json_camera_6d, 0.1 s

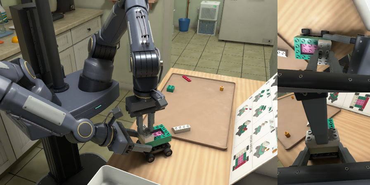R 14 160 814, 80 24 54, 39 47 -79, 63. L 21 115 790, 2 86 50, -92 21 -33, 24. Base. Camera 609, -1 -86 -51
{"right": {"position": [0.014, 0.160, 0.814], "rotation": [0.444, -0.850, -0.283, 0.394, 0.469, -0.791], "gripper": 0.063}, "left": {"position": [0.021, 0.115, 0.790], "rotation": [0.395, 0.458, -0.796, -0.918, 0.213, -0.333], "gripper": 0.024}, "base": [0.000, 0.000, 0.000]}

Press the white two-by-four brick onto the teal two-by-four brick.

{"right": {"position": [0.013, 0.163, 0.815], "rotation": [0.449, -0.850, -0.277, 0.391, 0.466, -0.794], "gripper": 0.053}, "left": {"position": [0.022, 0.115, 0.790], "rotation": [0.395, 0.461, -0.795, -0.919, 0.209, -0.335], "gripper": 0.039}, "base": [0.000, 0.000, 0.000]}
